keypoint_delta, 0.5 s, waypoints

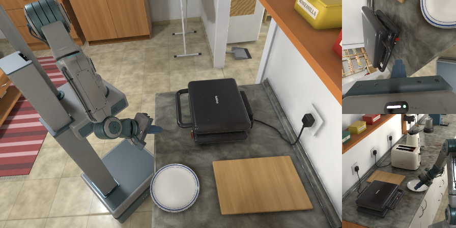R -113 657 512, 61 66 43, -48 75 -46, 0. Camera 783, -7 74 67, 100 10 0

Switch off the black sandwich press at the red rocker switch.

R556578525517489487515490493
